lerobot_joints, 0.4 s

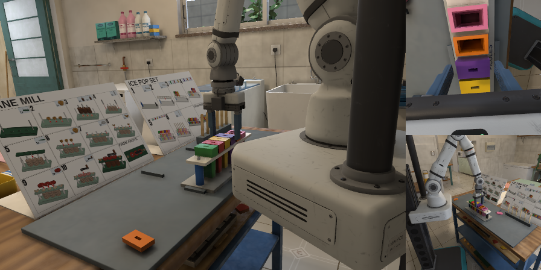R joints -5 26 136 0 18 67, 420 29 937, 0 0 -100, -88 -47 0, 68. Torso joints 588. Base. Camera -287 516 1171, 83 -49 -26, -52 -86 -5
{"j1.pos": -4.7, "j2.pos": 26.3, "j3.pos": 135.8, "j4.pos": -0.4, "j5.pos": 17.8, "j6.pos": 67.0, "grip.pos": 62, "t1.pos": 588.5, "forward.pos": 0.0, "left.pos": 0.0, "turn_left.pos": 0.0}

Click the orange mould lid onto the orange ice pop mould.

{"j1.pos": -11.0, "j2.pos": 20.5, "j3.pos": 138.5, "j4.pos": -0.4, "j5.pos": 21.0, "j6.pos": 74.8, "grip.pos": 62, "t1.pos": 588.5, "forward.pos": 0.0, "left.pos": 0.0, "turn_left.pos": 0.0}
